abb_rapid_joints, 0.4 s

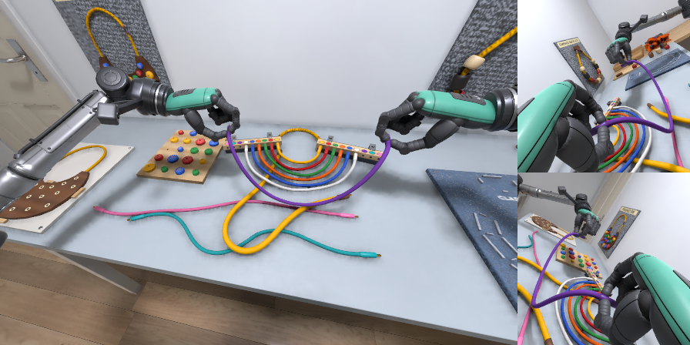R joints 79 68 -53 101 139 -56 -55, 542 -151 162, 7 57 -82, 27 78 56, 0, tips 17 38 105, 19 55 108, 7 45 63, -10 43 56, -22 42 51. L joints 68 58 -38 98 129 -64 -50, 546 143 161, 4 -57 -82, -23 79 -57, 0, tips 17 -38 106, 19 -56 108, 6 -45 63, -10 -43 56, -22 -42 51. Torso joints 124. Base. Head 10 27. Camera 220 18 378, 70 16 -69, 17 -98 -5
T_ROB_R: MoveAbsJ [78.9,67.6,-53.3,101.4,139.2,-55.8,-54.5], vmax, fine, tool0;
T_ROB_R: g_MoveTo 0.0;
T_ROB_R: Set_thumb [16.7,37.7,104.9];
T_ROB_R: Set_index [19.0,55.0,107.6];
T_ROB_R: Set_middle [6.7,44.8,62.6];
T_ROB_R: Set_ring [-10.1,42.8,55.9];
T_ROB_R: Set_little [-22.0,41.8,51.2];
T_ROB_L: MoveAbsJ [68.3,58.5,-37.6,98.4,129.3,-63.6,-49.9], vmax, fine, tool0;
T_ROB_L: g_MoveTo 0.0;
T_ROB_L: Set_thumb [17.3,-38.3,105.5];
T_ROB_L: Set_index [18.6,-55.8,108.0];
T_ROB_L: Set_middle [6.4,-44.6,62.8];
T_ROB_L: Set_ring [-10.5,-43.0,56.2];
T_ROB_L: Set_little [-21.8,-41.8,51.3];
Set_torso [124.4];
Set_base [0.0,0.0,0.0];
Set_head [10.2,27.2];

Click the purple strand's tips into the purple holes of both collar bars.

T_ROB_R: MoveAbsJ [78.9,67.4,-53.4,101.2,139.1,-55.8,-54.5], vmax, fine, tool0;
T_ROB_R: g_MoveTo 0.5;
T_ROB_R: Set_thumb [21.1,60.2,89.8];
T_ROB_R: Set_index [23.9,33.4,90.8];
T_ROB_R: Set_ring [-10.2,43.0,55.4];
T_ROB_R: Set_little [-21.4,41.4,51.3];
T_ROB_L: MoveAbsJ [68.3,58.3,-37.7,98.2,129.3,-63.7,-50.0], vmax, fine, tool0;
T_ROB_L: Set_thumb [21.6,-61.3,89.0];
T_ROB_L: Set_index [24.0,-33.1,90.6];
T_ROB_L: Set_middle [6.4,-44.6,62.7];
T_ROB_L: Set_ring [-10.7,-43.3,55.9];
T_ROB_L: Set_little [-21.2,-41.4,51.3];
Set_base [1.1,0.6,0.0];
Set_head [10.3,27.2];
